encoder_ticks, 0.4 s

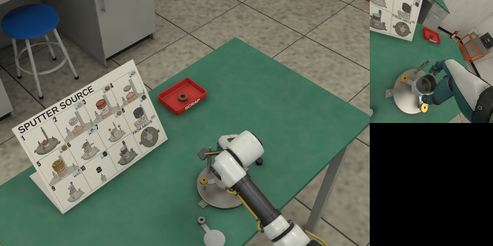R joints 24 25 90 5 -82 32, 536 -442 119, 0 0 -100, 82 -57 0, 66, tips 15 6 124, 24 87 126, 6 88 125, -10 40 62, -22 39 58. Torso joints 392. Base. Camera 35 178 1166, 50 -45 -74, -68 -73 -1
2322,2334,3075,2103,1113,2408,66,15,6,124,24,87,126,6,88,125,-10,40,62,-22,39,58,392,0,0,2048

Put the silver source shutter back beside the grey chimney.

2306,2316,3174,2123,1051,2361,35,15,21,124,24,72,126,6,73,125,-10,40,66,-21,39,59,392,0,0,2048
